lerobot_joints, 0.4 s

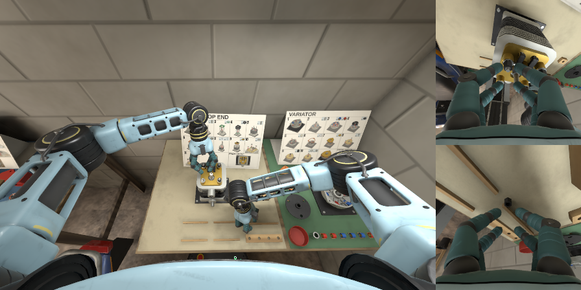R joints 65 27 -116 108 -114 80 -54, 256 -129 848, -20 -28 -94, 82 -58 0, 21, tips 18 -19 131, 19 19 131, -19 18 131, -19 -19 131. L joints 76 25 -88 87 -83 90 -11, 417 52 1022, -33 -8 -94, 29 -96 -2, 17, tips 18 17 131, 19 -17 131, -19 -17 131, -19 17 131. Torso joints 833. Base. Head 0 52. Camera 130 0 1527, 62 0 -79, 0 -100 0
{"right_j1.pos": 64.7, "right_j2.pos": 26.6, "right_j3.pos": -116.1, "right_j4.pos": 107.6, "right_j5.pos": -113.7, "right_j6.pos": 80.4, "right_j7.pos": -53.7, "right_grip.pos": 19, "right_thumb_x.pos": 18.2, "right_thumb_y.pos": -18.6, "right_thumb_z.pos": 130.8, "right_index_x.pos": 18.6, "right_index_y.pos": 18.9, "right_index_z.pos": 131.3, "right_middle_x.pos": -18.6, "right_middle_y.pos": 18.1, "right_middle_z.pos": 130.7, "right_ring_x.pos": -18.6, "right_ring_y.pos": -18.8, "right_ring_z.pos": 130.9, "left_j1.pos": 75.9, "left_j2.pos": 25.0, "left_j3.pos": -87.8, "left_j4.pos": 87.2, "left_j5.pos": -83.2, "left_j6.pos": 90.4, "left_j7.pos": -10.9, "left_grip.pos": 15, "left_thumb_x.pos": 18.2, "left_thumb_y.pos": 16.8, "left_thumb_z.pos": 130.9, "left_index_x.pos": 18.6, "left_index_y.pos": -16.5, "left_index_z.pos": 131.1, "left_middle_x.pos": -18.6, "left_middle_y.pos": -16.7, "left_middle_z.pos": 130.9, "left_ring_x.pos": -18.6, "left_ring_y.pos": 16.7, "left_ring_z.pos": 131.0, "t1.pos": 833.5, "forward.pos": 0.0, "left.pos": 0.0, "turn_left.pos": 0.0, "pan.pos": -0.1, "tilt.pos": 51.6}

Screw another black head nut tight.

{"right_j1.pos": 64.8, "right_j2.pos": 26.7, "right_j3.pos": -116.0, "right_j4.pos": 107.9, "right_j5.pos": -113.6, "right_j6.pos": 80.5, "right_j7.pos": -53.7, "right_grip.pos": 19, "right_thumb_x.pos": 18.2, "right_thumb_y.pos": -18.6, "right_thumb_z.pos": 130.7, "right_index_x.pos": 18.6, "right_index_y.pos": 19.0, "right_index_z.pos": 131.2, "right_middle_x.pos": -18.6, "right_middle_y.pos": 17.7, "right_middle_z.pos": 130.6, "right_ring_x.pos": -18.6, "right_ring_y.pos": -18.0, "right_ring_z.pos": 130.9, "left_j1.pos": 76.2, "left_j2.pos": 27.5, "left_j3.pos": -88.3, "left_j4.pos": 89.5, "left_j5.pos": -82.1, "left_j6.pos": 86.1, "left_j7.pos": 0.2, "left_grip.pos": 0, "left_thumb_x.pos": 18.3, "left_thumb_y.pos": 11.4, "left_thumb_z.pos": 130.1, "left_index_x.pos": 18.6, "left_index_y.pos": -9.9, "left_index_z.pos": 129.4, "left_middle_x.pos": -18.6, "left_middle_y.pos": -11.7, "left_middle_z.pos": 129.9, "left_ring_x.pos": -18.6, "left_ring_y.pos": 11.0, "left_ring_z.pos": 129.9, "t1.pos": 832.2, "forward.pos": 0.0, "left.pos": -0.1, "turn_left.pos": 0.0, "pan.pos": 0.0, "tilt.pos": 51.6}
